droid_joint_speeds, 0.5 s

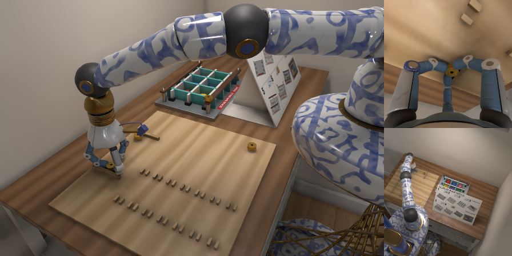R joints -37 79 -22 39 24 65 -69, 618 321 13, 0 1 -100, -2 100 1, 17, tips 0 -10 131, 18 9 132, -18 10 132. Torso joints 574. Base. Camera 170 684 522, 40 -70 -59, -87 -48 -2

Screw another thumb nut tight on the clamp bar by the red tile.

[0.00, -0.24, 0.01, 0.23, -0.04, 0.01, -0.12, 0.98, 0.000, 0.000, 0.000, 0.000, 0.000, 0.000, 0.000, 0.000, 0.000, 0.000, 0.000, 0.000, 0.000]
